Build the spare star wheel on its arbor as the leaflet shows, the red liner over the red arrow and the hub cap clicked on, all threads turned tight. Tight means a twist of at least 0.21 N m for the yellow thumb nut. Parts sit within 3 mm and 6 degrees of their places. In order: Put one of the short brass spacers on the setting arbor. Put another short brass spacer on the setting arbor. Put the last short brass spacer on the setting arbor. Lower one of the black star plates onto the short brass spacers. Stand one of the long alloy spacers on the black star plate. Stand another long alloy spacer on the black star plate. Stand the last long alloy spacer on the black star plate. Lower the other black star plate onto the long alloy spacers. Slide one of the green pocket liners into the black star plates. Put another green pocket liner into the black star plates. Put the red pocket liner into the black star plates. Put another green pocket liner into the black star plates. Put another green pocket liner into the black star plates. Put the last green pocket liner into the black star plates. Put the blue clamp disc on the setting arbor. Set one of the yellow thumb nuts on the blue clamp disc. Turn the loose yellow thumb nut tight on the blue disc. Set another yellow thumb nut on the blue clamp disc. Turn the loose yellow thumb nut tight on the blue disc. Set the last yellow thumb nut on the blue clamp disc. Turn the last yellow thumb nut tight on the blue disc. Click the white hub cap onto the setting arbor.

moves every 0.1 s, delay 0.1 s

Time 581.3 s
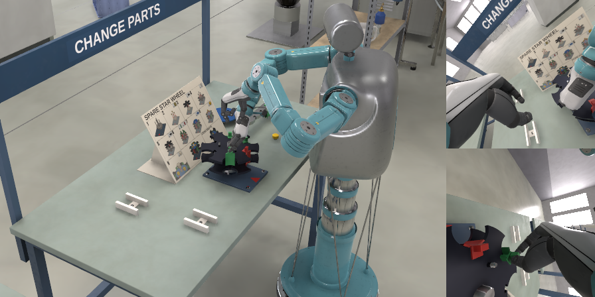C533 R511798713453588497500497400000t515537624i517555626m506545562e559749804 L512752689500600500596500473014t515473624i515433625m507456574e561726616

R500505500
R500505501499500500500
R501506502498500500500
R500506502
R500506501
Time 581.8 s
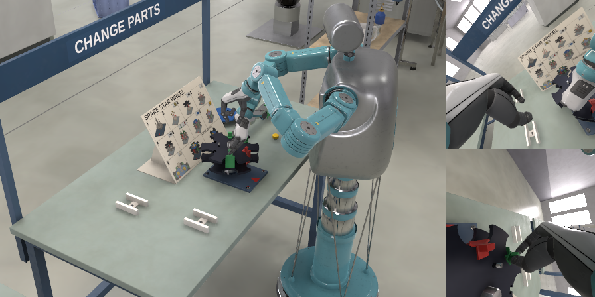C533 R511800713453588496500495400000t515537624i517555626m506545562e560751805 L512752689500600500596500473014t515473624i515433625m507456574e561726616

R500506500t506527488i506470484
R500504499501500500500
hold
hold
Rt503518493i504480491
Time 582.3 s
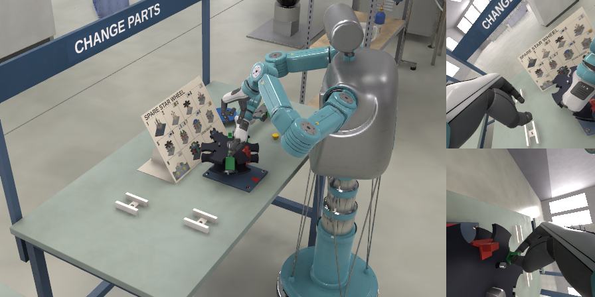C533 R511802713453588496500496400000t516536624i516555626m506545562e560752805 L512752689500600500596500473014t515473624i515433625m507456574e561726616

Rt501504499i501495499
Rt500499500i500501500
Rt500499500i500501500
Rt501498500i500501499
Rt501498500i500502500
Rt500493500i499508499m500500502
